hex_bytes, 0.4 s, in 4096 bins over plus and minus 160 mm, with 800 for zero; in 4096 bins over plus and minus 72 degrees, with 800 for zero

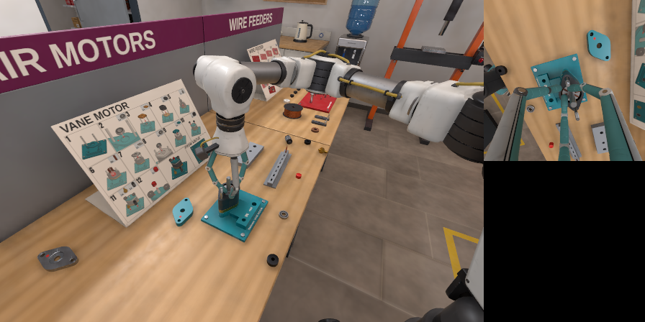R -16 434 432, 0 100 3, -28 -3 96, 15, tips 0 -13 199, 12 7 199, -12 7 200. Base. Camera 1377, 2 61 79, 100 -4 0

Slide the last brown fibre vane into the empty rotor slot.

8047FE745800800800E408007F47FF80C8028007F1805800800800800
